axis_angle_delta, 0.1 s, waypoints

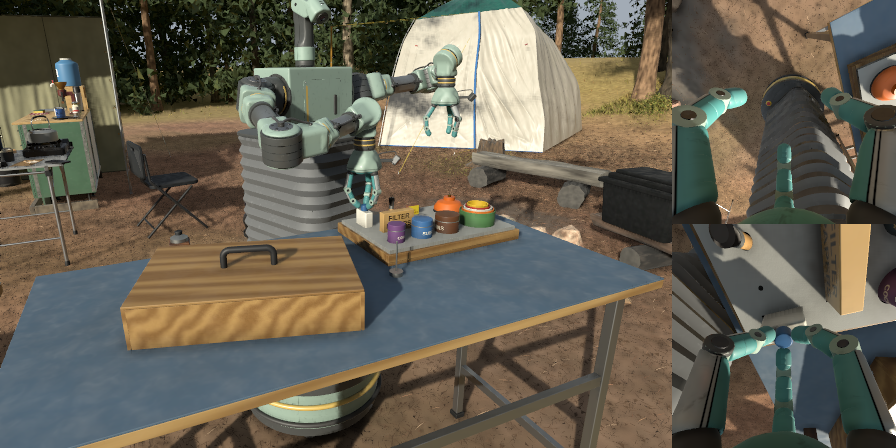R 363 -102 101, -1 1 -100, 42 -91 -1, 20, tips 0 -19 146, 16 8 146, -15 8 147. L 303 386 240, 0 0 -100, 96 -28 0, 85, tips 0 51 147, 44 -26 146, -44 -25 147. Base. Camera 1194 -1056 462, -67 67 -32, 72 70 -2

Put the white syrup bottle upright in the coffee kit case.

right position: 0.0 0.0 1.8; rotation: -0.37 0.91 0.20 0.1; gripper: 3.1; thumb: 0.0 -0.5 -0.1; index: 0.4 0.3 -0.1; middle: -0.5 0.3 -0.1
left position: 0.0 0.1 0.0; rotation: 0.88 0.39 0.27 0.2; gripper: 8.6; thumb: 0.0 0.0 0.0; index: 0.0 0.0 0.0; middle: 0.0 0.0 0.0
base: 0.0 0.0 -0.1
